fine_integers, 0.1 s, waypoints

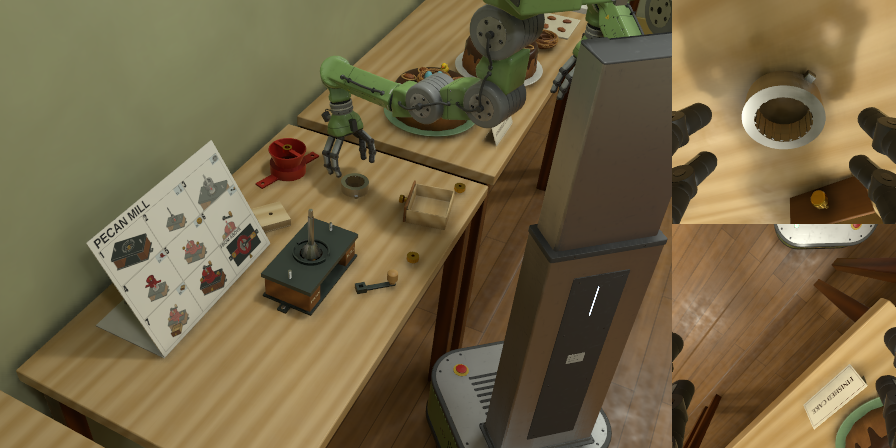R 341 -185 1082, 0 0 -100, 0 100 0, 126, tips 18 -74 147, 18 74 147, -18 74 147, -18 -74 147. L 401 425 893, -26 -11 -96, 40 -92 0, 95, tips 18 56 147, 18 -55 147, -18 -56 147, -18 56 147. Base. Camera -1205 864 2078, 74 -18 -64, -23 -97 1
34125,-18547,108180,0,31415,-6,12610,1842,-7383,14668,1842,7364,14674,-1842,7364,14673,-1842,-7364,14673,40103,42546,89344,29883,6162,-4330,9535,1843,5591,14677,1842,-5545,14709,-1842,-5560,14676,-1842,5562,14674,0,0,0

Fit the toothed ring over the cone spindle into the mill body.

34101,-18484,108202,0,31408,5,12610,1842,-7381,14669,1842,7362,14675,-1842,7362,14675,-1842,-7362,14674,40082,42524,85295,29860,6230,-4273,9572,1843,5609,14673,1842,-5583,14705,-1842,-5598,14671,-1842,5598,14669,2,4,-4
